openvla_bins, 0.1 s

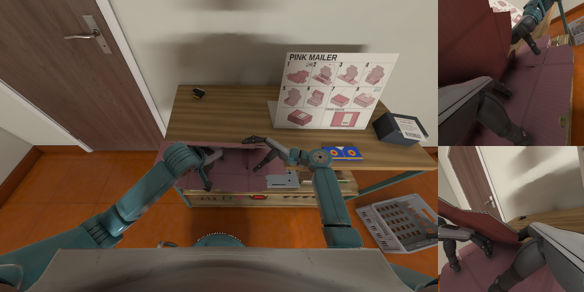R 119 35 575, -87 41 26, -29 -87 41, 96, tips 15 -12 123, 21 106 124, 4 108 125. L -20 78 578, 0 55 84, -59 68 -44, 85, tips 16 3 125, 21 -96 125, 4 -98 125. Base. Head 0 56. Camera 1300, 0 -56 -83

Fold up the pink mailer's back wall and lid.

128 120 127 119 130 127 248 128 133 128 128 124 128 128 130 127 128 128 128 128 128 128 234 128 128 128 128 128 128 128 128 128 128 128 128 128 128
